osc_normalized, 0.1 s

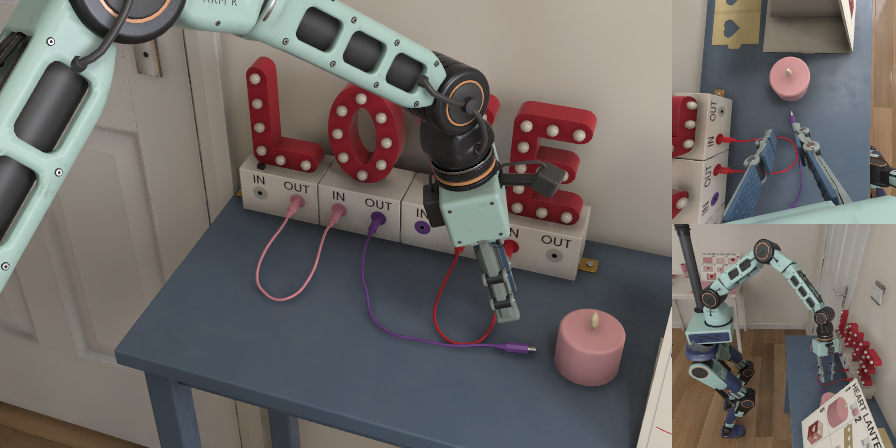R 525 -394 79, 10 -27 -96, -98 -18 -5, 30. Camera -287 -421 817, 75 20 -62, 24 -97 -3

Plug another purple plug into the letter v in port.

[-0.021, -0.028, -0.062, -0.015, 0.018, -0.057, 0.57]
